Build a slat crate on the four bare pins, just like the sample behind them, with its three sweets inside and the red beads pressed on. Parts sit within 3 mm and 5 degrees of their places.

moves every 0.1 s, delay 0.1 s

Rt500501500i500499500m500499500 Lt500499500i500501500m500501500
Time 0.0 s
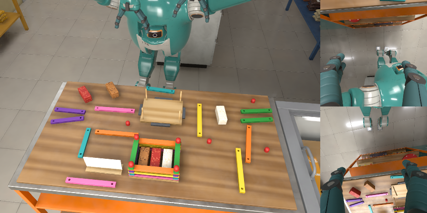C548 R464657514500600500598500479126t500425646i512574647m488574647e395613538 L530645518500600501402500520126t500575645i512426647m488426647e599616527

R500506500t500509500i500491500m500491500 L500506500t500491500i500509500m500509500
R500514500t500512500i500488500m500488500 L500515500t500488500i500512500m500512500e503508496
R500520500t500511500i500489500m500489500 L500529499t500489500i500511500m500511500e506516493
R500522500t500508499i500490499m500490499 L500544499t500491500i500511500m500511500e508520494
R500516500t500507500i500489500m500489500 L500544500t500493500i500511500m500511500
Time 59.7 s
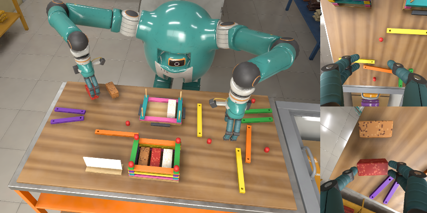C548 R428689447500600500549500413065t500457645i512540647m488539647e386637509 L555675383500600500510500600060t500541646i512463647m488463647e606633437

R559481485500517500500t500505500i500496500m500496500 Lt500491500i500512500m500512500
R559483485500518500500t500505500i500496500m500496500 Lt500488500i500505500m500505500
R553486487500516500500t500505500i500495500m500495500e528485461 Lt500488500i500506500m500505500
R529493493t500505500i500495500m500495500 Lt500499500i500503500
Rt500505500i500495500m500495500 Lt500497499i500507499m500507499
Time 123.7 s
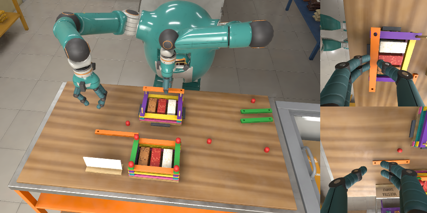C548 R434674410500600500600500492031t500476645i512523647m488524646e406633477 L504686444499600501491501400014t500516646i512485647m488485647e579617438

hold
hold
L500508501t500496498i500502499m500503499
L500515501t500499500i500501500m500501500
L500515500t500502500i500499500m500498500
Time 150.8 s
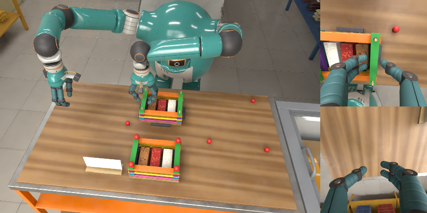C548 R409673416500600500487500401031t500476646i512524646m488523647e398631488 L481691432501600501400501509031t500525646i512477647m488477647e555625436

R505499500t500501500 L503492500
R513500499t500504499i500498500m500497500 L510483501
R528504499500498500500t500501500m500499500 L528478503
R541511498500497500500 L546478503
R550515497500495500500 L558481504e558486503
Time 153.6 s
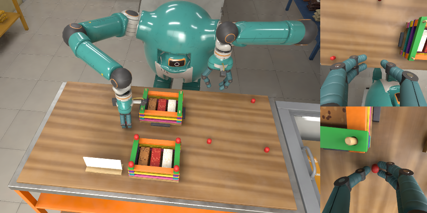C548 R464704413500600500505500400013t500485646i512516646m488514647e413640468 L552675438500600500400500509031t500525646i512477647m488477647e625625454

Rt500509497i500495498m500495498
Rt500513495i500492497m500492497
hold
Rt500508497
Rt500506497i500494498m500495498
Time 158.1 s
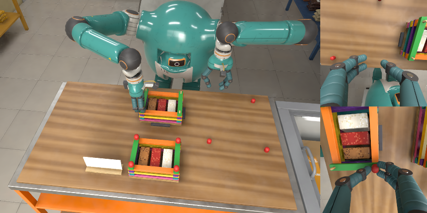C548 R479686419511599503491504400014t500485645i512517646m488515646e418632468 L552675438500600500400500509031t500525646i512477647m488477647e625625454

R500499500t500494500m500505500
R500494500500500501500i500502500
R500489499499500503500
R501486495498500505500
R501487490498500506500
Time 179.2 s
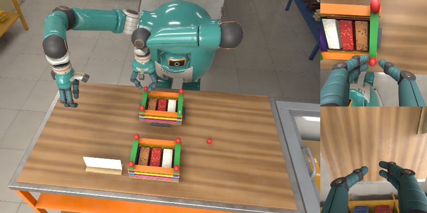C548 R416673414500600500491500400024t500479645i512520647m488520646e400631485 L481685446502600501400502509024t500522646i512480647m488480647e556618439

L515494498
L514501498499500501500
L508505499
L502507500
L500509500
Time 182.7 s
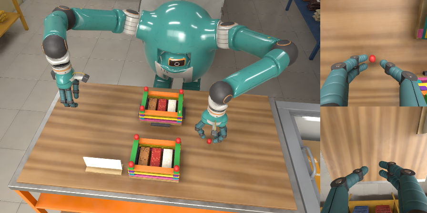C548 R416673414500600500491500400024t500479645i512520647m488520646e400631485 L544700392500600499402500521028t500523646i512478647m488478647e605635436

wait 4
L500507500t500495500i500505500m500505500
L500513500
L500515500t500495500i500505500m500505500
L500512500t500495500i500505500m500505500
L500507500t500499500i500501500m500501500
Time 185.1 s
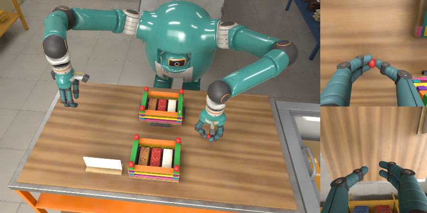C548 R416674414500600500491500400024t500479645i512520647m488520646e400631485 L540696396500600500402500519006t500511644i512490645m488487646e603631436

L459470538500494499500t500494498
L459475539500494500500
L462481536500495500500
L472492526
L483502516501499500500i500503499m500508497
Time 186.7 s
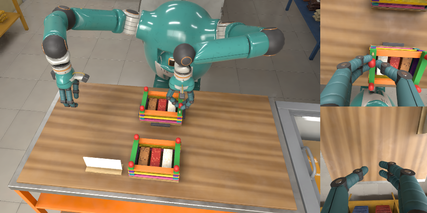C548 R416673414500600500491500400024t500479645i512520647m488520646e400631485 L516684418500600500400500509006t500512644i512489645m488487646e589623436

L499502496501500500500
L499503493502501499500t500495498
L499503491502501499500
L498504493i500502499
L499505497t500495498m500507497
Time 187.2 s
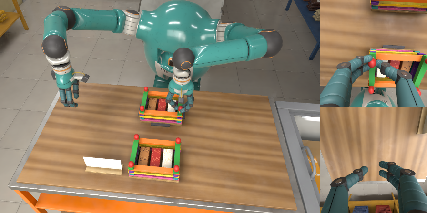C548 R416674414500600500491500400024t500479645i512520647m488520646e400631485 L516685415501600502401501510007t500512644i512489645m488487646e587624435

L500505500
L500504500
hold
L500501500
hold
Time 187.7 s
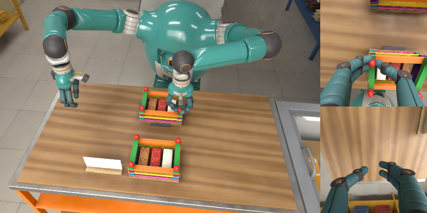C548 R416673414500600500491500400024t500479645i512520647m488520646e400631485 L516687415501600502401501510007t500512644i512489645m488487646e587625434

hold
L500501500m500506498
L500502500t500498499i500501499m500502499
L500502500t500501500i500499500m500499500
L500502500t500502500i500498500m500498500
Lt500503500i500496500m500497500
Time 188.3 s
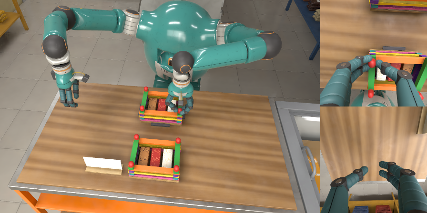C548 R416673414500600500491500400024t500479645i512520647m488520646e400631485 L516688415501600502400501510009t500513644i512489645m488485646e587625434

L500499500t500504500i500495500m500496500
L500494500t500504500
L501489500t500504501i500496501
L506487500499500500500t500503501i500497501
L511488499498500501500t500503501i500497501m500499500
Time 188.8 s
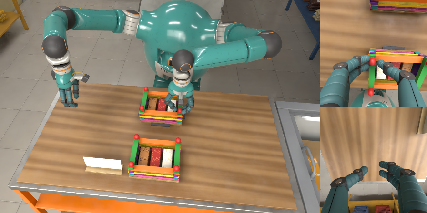C548 R416674414500600500491500400024t500479645i512520647m488520646e400631485 L516685415501600502401501510019t500518645i512483646m488481646e588624435

L515494499
L515501499
L509505499
L502507499i500499500
L500509500
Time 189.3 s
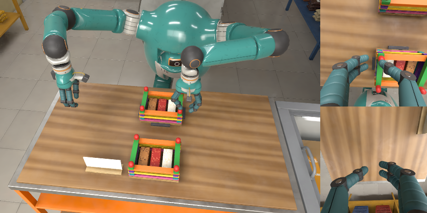C548 R416673414500600500491500400024t500479645i512520647m488520646e400631485 L522683414500600500401500510023t500521645i512481646m488480646e594624436

L501511500
L502513499500500499500t500502501
L502514499t500503501
Lt500504502
hold
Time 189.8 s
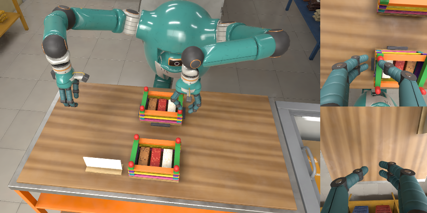C548 R416673415500600500491500400024t500479645i512520647m488520646e400631485 L521684414498600499401498510021t500519643i512480646m488480646e595625436

Lt500505503
Lt500506504
L502511499t500512504i500494500m500494500
L502505499t500523503i500486500m500486500
L505497500t500531502i500483500m500482500e499494503
L517486504t500532501
L533475509t500511499
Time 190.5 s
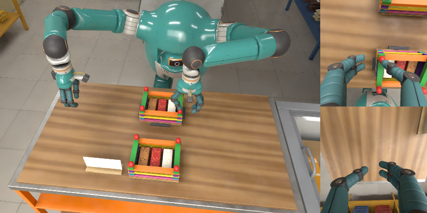C548 R416674414500600500491500400024t500479645i512520647m488520646e400631485 L523683414499600500401499510056t500541647i512467647m488467647e597623438

L546472512t500496499m500497500
L552473513t500490499
L551476512t500492500
L546480511t500496500
L533486508e525501519
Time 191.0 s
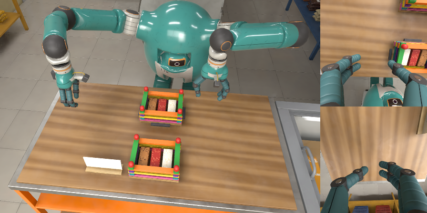C548 R416673414500600500491500400024t500479645i512520647m488520646e400631485 L548668420499600500401500510060t500540645i512463646m488462646e619623450

L521493505
L510497503
hold
hold
hold
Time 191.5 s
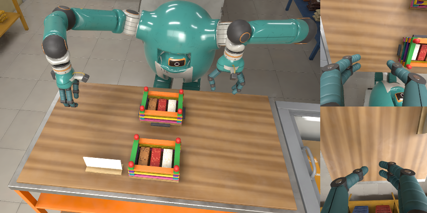C548 R416673414500600500491500400024t500479645i512520647m488520646e400631485 L556665423500600500401500510060t500539645i512463646m488462646e623623454

hold
hold
hold
hold
hold
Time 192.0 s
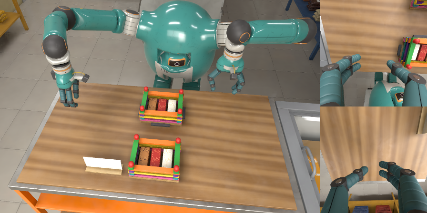C548 R416673414500600500491500400024t500479645i512520647m488520646e400631485 L556665423500600500401500510060t500539645i512463646m488462646e623623454

hold
hold
hold
hold
hold
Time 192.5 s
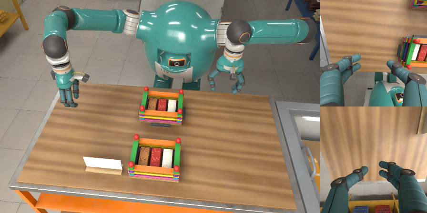C548 R416673414500600500491500400024t500479645i512520647m488520646e400631485 L556665423500600500401500510060t500539645i512463646m488462646e623623454

done
